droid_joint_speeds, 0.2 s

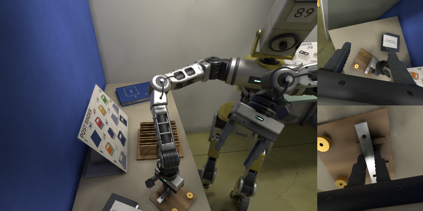R joints 90 38 -122 76 98 -59 -123, 508 -264 829, 0 0 -100, -35 -94 0, 17. L joints 131 5 -114 85 98 -51 -94, 532 -84 1179, 60 -28 -75, -4 -95 32, 70. Torso joints 439. Base. Camera 863 -138 1540, -74 -34 -59, -40 92 -2

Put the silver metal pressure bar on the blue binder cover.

[0.03, 0.01, 0.01, 0.02, 0.00, -0.02, 0.01, 1.00, 0.00, 0.00, 0.00, 0.00, 0.00, 0.00, 0.00, 0.37, 0.000, 0.000, 0.000, 0.00]
